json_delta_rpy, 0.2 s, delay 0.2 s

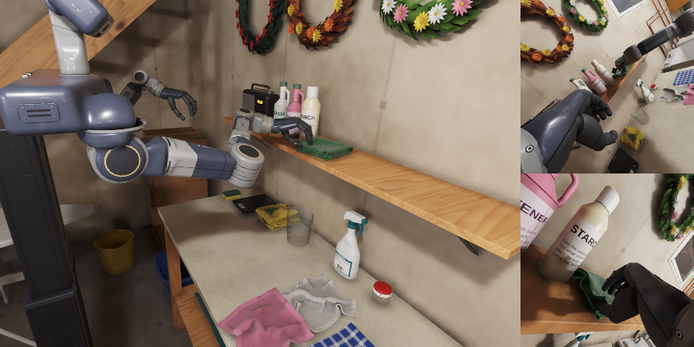R 717 -23 507, 61 -28 -74, 67 -32 67, 22, tips 15 28 124, 21 65 125, 4 66 125, -13 65 121, -28 67 109. L 404 369 551, 36 -30 -88, -67 57 -47, 29, tips 15 -25 124, 21 -68 125, 4 -69 125, -13 -68 122, -27 -71 109. Base. Camera 40 -860 794, 47 80 -37, 87 -50 3

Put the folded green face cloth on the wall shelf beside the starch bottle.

{"right": {"position": {"x": -2.4, "y": 1.2, "z": 0.5}, "rotation": {"roll": 0.2, "pitch": 0.3, "yaw": 0.0}, "grip": 0.24}}
